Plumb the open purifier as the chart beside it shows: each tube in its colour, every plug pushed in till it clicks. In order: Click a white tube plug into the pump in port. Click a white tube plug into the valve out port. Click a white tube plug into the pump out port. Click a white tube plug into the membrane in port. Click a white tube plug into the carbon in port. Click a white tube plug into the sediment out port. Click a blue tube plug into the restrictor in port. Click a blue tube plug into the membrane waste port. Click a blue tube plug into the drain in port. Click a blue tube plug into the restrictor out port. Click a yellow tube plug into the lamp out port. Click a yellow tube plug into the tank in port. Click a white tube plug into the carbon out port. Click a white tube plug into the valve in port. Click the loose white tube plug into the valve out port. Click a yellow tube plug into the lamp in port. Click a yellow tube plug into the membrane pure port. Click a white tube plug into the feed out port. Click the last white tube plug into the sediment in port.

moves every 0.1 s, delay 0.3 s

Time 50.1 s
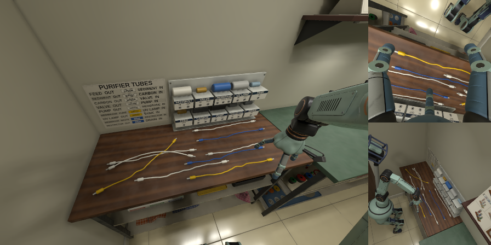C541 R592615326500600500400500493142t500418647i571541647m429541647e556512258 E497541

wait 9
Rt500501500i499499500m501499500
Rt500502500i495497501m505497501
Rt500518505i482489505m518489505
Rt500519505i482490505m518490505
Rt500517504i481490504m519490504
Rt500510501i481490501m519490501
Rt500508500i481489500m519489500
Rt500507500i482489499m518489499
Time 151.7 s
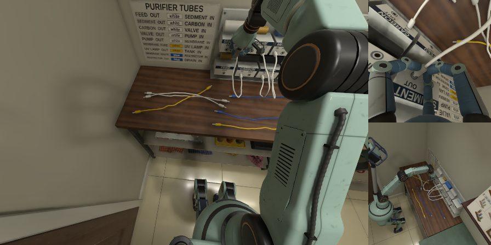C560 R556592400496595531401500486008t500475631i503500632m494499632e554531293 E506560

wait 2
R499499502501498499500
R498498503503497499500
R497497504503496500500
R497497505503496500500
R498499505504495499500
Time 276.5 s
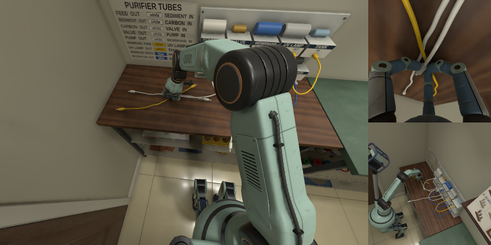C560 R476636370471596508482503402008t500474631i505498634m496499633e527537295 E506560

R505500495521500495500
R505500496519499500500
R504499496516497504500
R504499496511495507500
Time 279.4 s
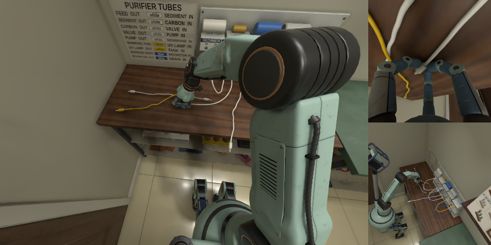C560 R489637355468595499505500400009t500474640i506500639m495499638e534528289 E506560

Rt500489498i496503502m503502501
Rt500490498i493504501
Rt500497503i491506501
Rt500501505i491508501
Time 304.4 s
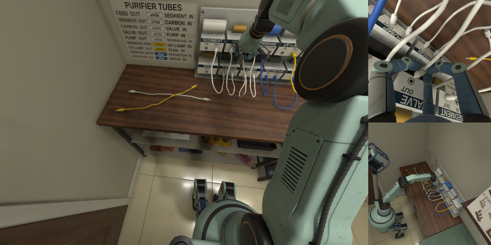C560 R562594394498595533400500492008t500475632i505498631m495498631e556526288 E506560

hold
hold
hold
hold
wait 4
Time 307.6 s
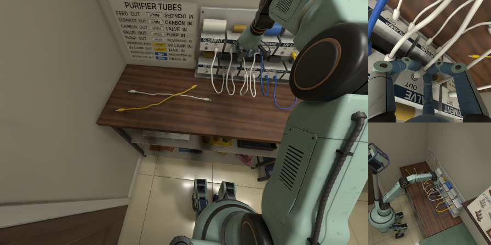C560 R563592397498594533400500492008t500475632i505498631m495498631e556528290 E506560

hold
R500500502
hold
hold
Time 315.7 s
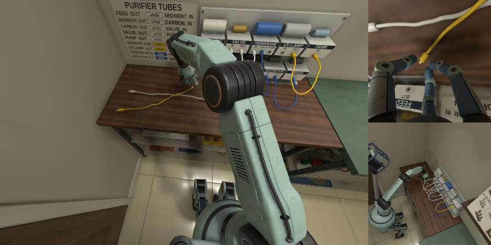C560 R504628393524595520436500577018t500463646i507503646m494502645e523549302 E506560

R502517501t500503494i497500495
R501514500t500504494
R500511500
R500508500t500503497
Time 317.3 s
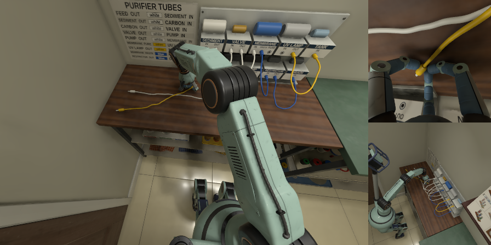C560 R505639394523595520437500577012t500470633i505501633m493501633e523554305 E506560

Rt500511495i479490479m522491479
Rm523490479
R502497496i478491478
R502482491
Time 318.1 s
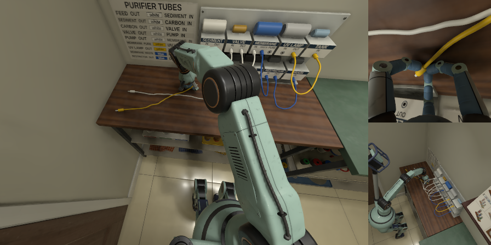C560 R506636392524595519437500577008t500475631i504500632m495500632e523551303 E506560

R503482458500512500500t500510495i480492480m521491480
R503482455499512500500t500512494i478491477m522491478
R508482453499514500500
R514482452499517499500
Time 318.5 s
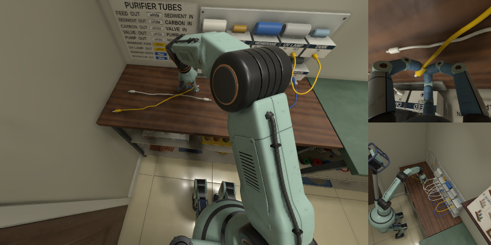C560 R506626378526595517447499585008t500475631i505499632m495500632e525536294 E506560

R528486458499519499500
R544492467499522500500
R556495475499523501500
R561494480499521500500
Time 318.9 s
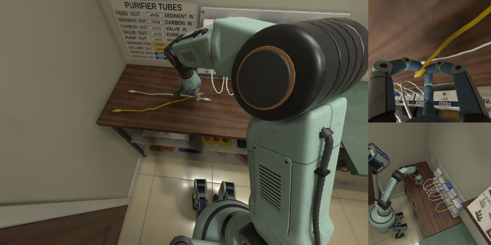C560 R510618358529595512465499594007t500475631i505499632m495500632e530523282 E506560

R562491485498513499500
R561487489498504500500
R560484492498498500500
R561482493498496500500
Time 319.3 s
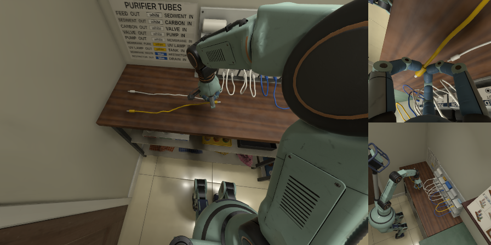C560 R532616346531595502496499600007t500475631i505499632m495500632e540515273 E506560

R560482494498496499500
R560482494498496499500
R560482494498496499500
R561482494498496499500
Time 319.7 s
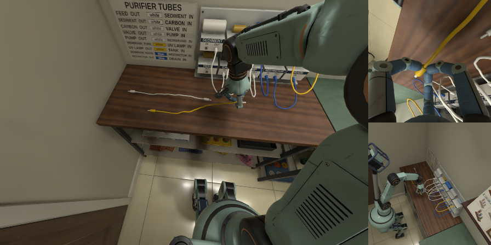C560 R558609342530595500497501600007t500475631i505499632m495500632e549510266 E506560

R557482499497491499500
R547483507497485499500
R535485515497478499500
R523487521497472499500
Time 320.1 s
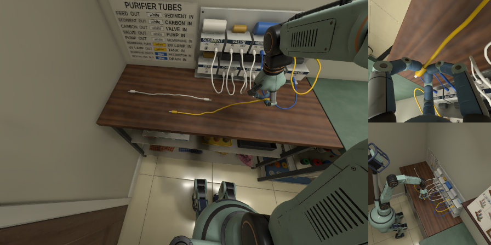C560 R584602340530595499491504599007t500475631i505499632m495500632e554508261 E506560

R515488524496468498500
R511490526496467498500
R510490526497467498500
R511490525498468498500
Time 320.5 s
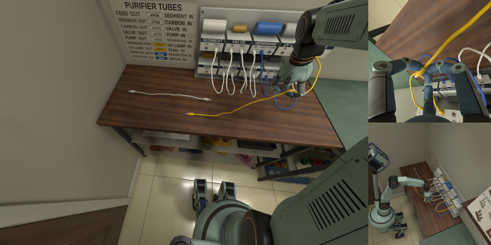C560 R600595346530595504461509592007t500475631i505499632m495500632e558510264 E506560

R510491524498467497500
R509493523498467497500
R510495526498469497500
R511498531499471498500
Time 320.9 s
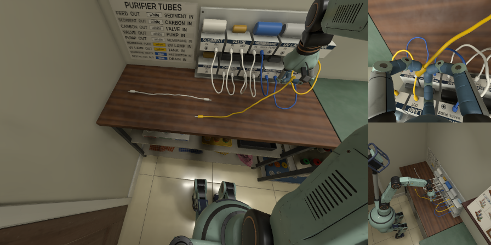C560 R605590357528595514423514562007t500475631i505499632m495500632e560512268 E506560

R510502537500473498500
R509508541500475498500
R507510540500482499500
R505509536500492500500
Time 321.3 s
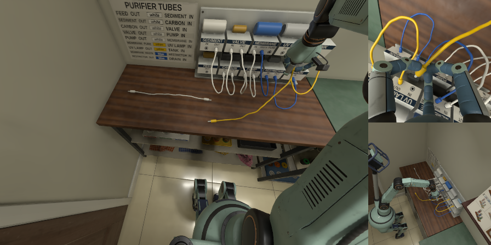C560 R609588369523595523404519520007t500475631i505499632m495500632e564516274 E506560

R503505525
R501502510
Rt500509495i480492480m521491481
Rt500506497i483494485m517493485
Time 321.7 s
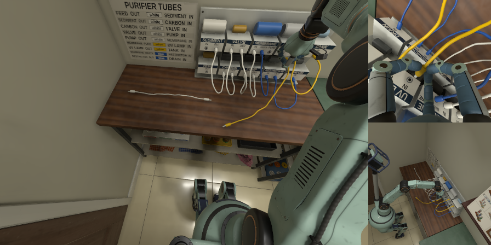C560 R611592386518594527402520495007t500475631i505499632m495500632e570528288 E506560

R500500500501500500500
hold
hold
R500500500
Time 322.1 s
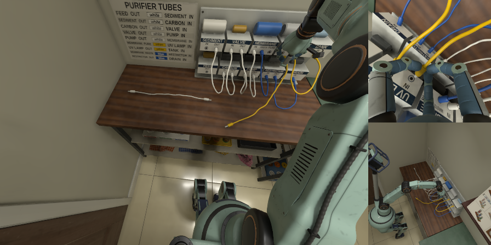C560 R612592389518594528402520495008t500475631i505499632m495500632e570530290 E506560

hold
hold
hold
hold
hold
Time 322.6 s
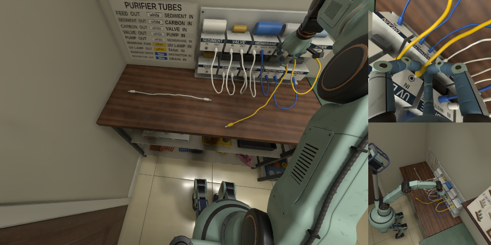C560 R612592389518594529402520495008t500475631i505499632m495500632e570530289 E506560

hold
R501499501
R502499504
R502499505
R502499505
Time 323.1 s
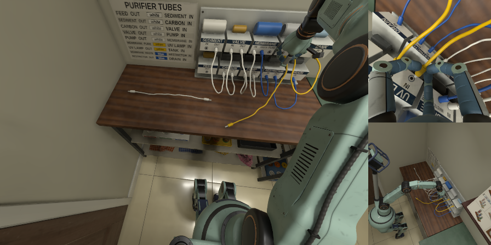C560 R612592389518594529402520495008t500475631i505499632m495500632e570530289 E506560

R502499505501499501500
R501501505
R500502505
R499503506
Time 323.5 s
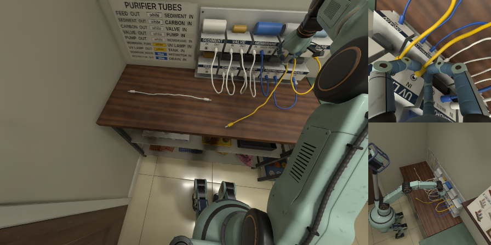C560 R612592391518594529402520495008t500475631i505499632m495500632e571532291 E506560

R499502506
R500501505
R501500505
Rt500507497i482493484m518493484
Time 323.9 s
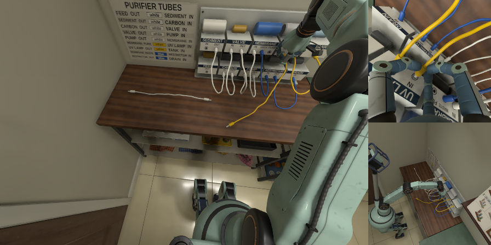C560 R612592393517594529402519494008t500475631i505499632m495500632e572534293 E506560

Rt500509496i480492481m520492482
Rt500511494i478491478m521491479
Ri477491477m522491478
hold
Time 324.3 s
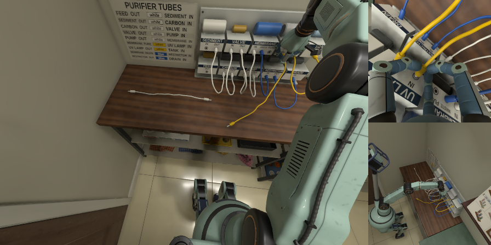C560 R613592395517594529402519494008t500475631i505499632m495500632e573536295 E506560

R499500503501498499500
R498499503502496499500
R497499504502496499500
R496499504502497500500
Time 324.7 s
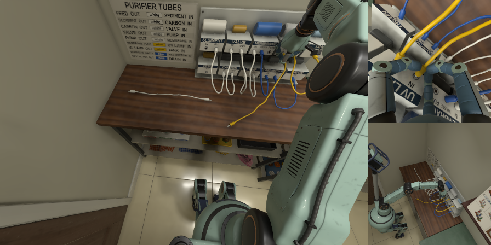C560 R613592395517594529402519494008t500475631i505499632m495500632e573536295 E506560

R497499505503495500500t500512494
R498499505504493499500
R498500506505492498500t500512493
R498500507505491498500
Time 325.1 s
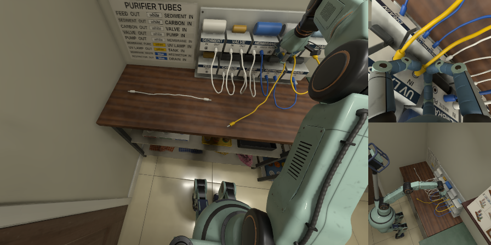C560 R612592395516593533403520491008t500475631i505499632m495499632e572534293 E506560

R498499508504493499500
R498500510
R498500511
R498501511
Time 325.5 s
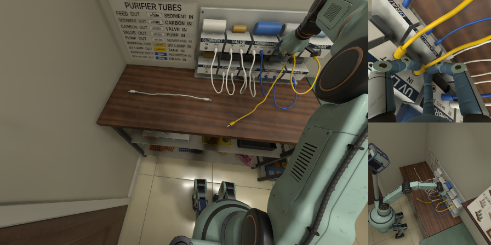C560 R612592396514591540404523482008t500474632i505499632m495499632e572531291 E506560

R497500510m522491478
R497500510
R497500509
R497500506
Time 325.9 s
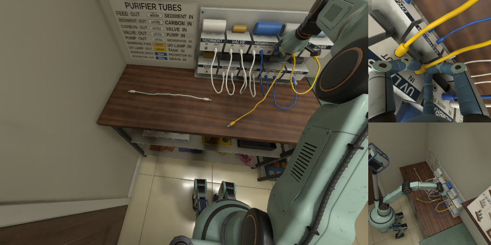C560 R612592398513590542405523481008t500474632i505499632m495499632e572532292 E506560

R497500504
hold
R497500504
hold
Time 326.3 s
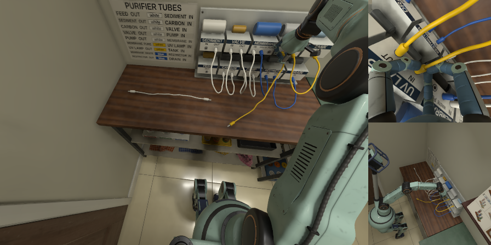C560 R612592398514590542405523481008t500474632i505498632m495499632e572532291 E506560

hold
Rt500502505i490499500m502500502
Rt500501509m499502505
Rt500504509i491499501m501502505
Rt500505506i494499501m502504504
Rt500507501i496500502m502504504
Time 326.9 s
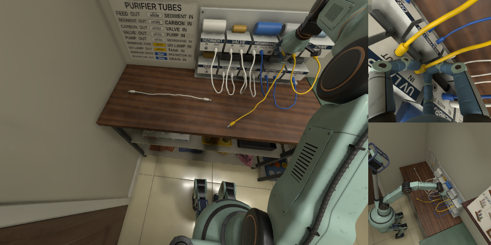C560 R612592398513590542405523481009t500473633i505499633m495499632e572531291 E506560

Rt500506496i497500502m501504504
Ri498501502m499501502
Ri498501502m498497499
Rm498494496
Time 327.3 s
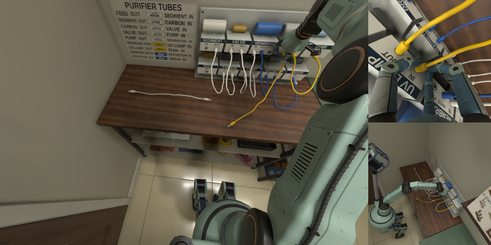C560 R612592398513590542405524480011t500473644i505501641m493503640e572532291 E506560

Rm495492496
Rm493490496
Rm492490496
R498499502m491491498
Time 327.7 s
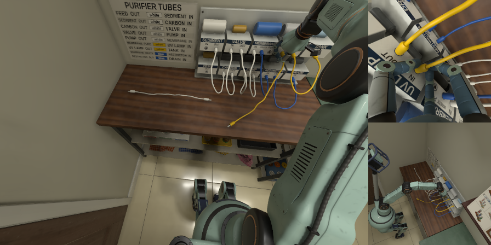C560 R612592398513590542405523480011t500473641i506502645m493503640e572532291 E506560

R496490496m491493501
R493481489m490497505
R491477480m495501505
R490479471m502507504
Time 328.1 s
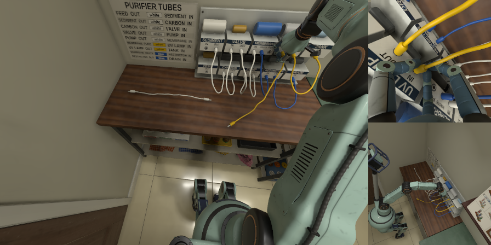C560 R611592397513590542405524479012t500473641i505502644m492497635e572531290 E506560

R490483466499500497500m508506503
R487486462498499492500m510504501
R481493459498496485500m508501501
R477500458500493478500m506501501
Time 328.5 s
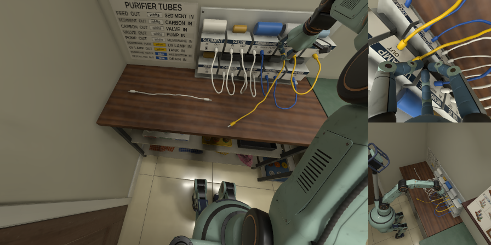C560 R608583388514590542405524480011t500478639i504502644m486499641e568523282 E506560

R476504459502488476500
R476505460504484477500
R476505459506480479500i498499499
R475504459507478482500
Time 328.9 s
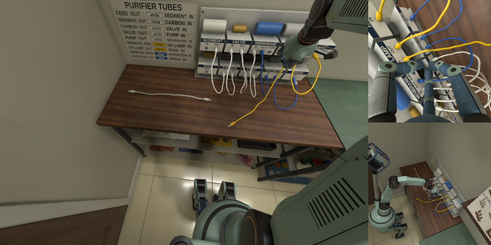C560 R601581370532583545416547473008t500478639i506503645m493502644e558510264 E506560

R476504460506477486500
R477505463505478490500
R478509466503477493500
R477514469500475495500
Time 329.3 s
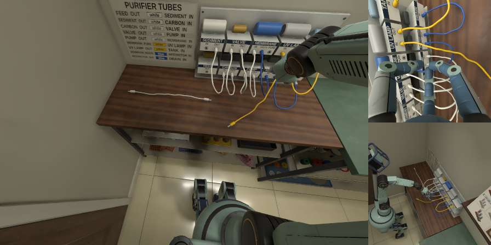C560 R591582353538567564444572459008t500478639i507503645m494502645e551502240 E506560

R480517477497476498500
R484519486494480500500
R488521490491483502500
R488520492489481503500
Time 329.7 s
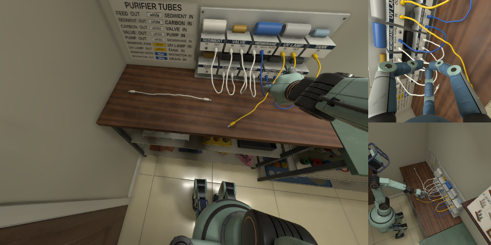C560 R580585339519561577468578446008t500478639i507503645m494502645e545501222 E506560

R486523491484476504500
R485525492479474503500
R487524493476475502500
R488522494476476501500
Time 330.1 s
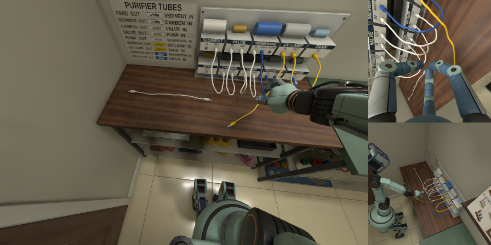C560 R573594334496572569485568429008t500478639i507503645m494502645e543501225 E506560

R489522495476477500500
R490528497475478499500
R491536499475481499500
R492540501478485499500
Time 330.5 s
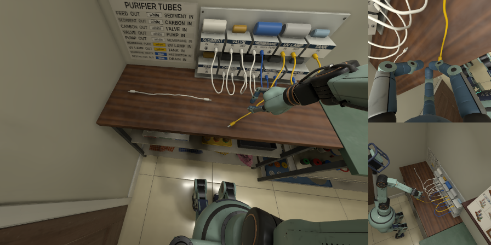C560 R567605329474590535514539409008t500478639i507503645m494502645e550502239 E506560

R494543501482489500500
R496534501488494501500
R498516500
hold
